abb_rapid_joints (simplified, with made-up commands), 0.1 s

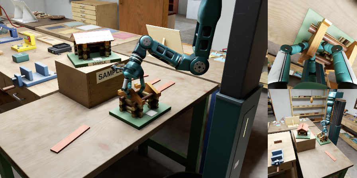R joints -41 -4 122 32 -88 136, 278 252 120, 1 5 -100, 3 -100 -5, 24, tips 0 -22 153, 17 10 151, -16 9 151. Torso joints 824. Base. Camera -440 992 648, 62 -65 -44, -72 -69 1
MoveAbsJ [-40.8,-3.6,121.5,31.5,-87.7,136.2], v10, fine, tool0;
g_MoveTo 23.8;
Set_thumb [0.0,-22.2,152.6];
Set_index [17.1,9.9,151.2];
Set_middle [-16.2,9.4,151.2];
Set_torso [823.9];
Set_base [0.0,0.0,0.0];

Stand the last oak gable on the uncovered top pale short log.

MoveAbsJ [-40.3,-3.5,121.4,31.7,-88.0,135.9], v20, fine, tool0;
g_MoveTo 9.1;
Set_thumb [0.0,-17.1,150.8];
Set_index [12.9,10.8,150.5];
Set_middle [-14.2,7.4,150.3];
